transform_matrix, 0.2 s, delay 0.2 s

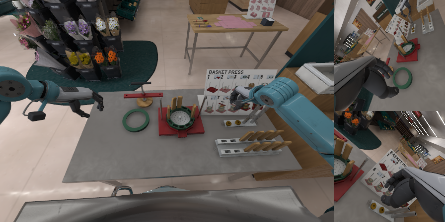R 465 -341 256, 5 -5 -100, 99 -12 5, 22, tips 15 28 124, 23 66 125, 6 65 125. L 417 271 312, 0 0 -100, -70 71 0, 35, tips 15 -22 124, 24 -72 125, 7 -72 125. Base. Head -3 53. Camera 112 -4 696, 60 -3 -80, -5 -100 0
right matrix: 0.124 0.991 0.047 0.465 0.991 -0.121 -0.047 -0.341 -0.041 0.052 -0.998 0.256; gripper: 0.022; thumb: 0.015 0.028 0.124; index: 0.023 0.066 0.125; middle: 0.006 0.065 0.125
left matrix: -0.710 -0.705 -0.001 0.417 -0.705 0.710 -0.002 0.271 0.001 -0.001 -1.000 0.312; gripper: 0.035; thumb: 0.015 -0.022 0.124; index: 0.024 -0.072 0.125; middle: 0.007 -0.072 0.125
base: 0.000 0.000 0.000
head: -0.051 0.923

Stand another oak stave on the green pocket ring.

right matrix: 0.069 0.997 0.043 0.413 0.997 -0.068 -0.028 -0.407 -0.025 0.045 -0.999 0.208; gripper: 0.023; thumb: 0.015 0.027 0.124; index: 0.024 0.065 0.125; middle: 0.006 0.066 0.125
left matrix: -0.709 -0.705 -0.001 0.416 -0.705 0.709 0.000 0.271 0.000 0.001 -1.000 0.312; thumb: 0.015 -0.021 0.124; middle: 0.006 -0.072 0.125
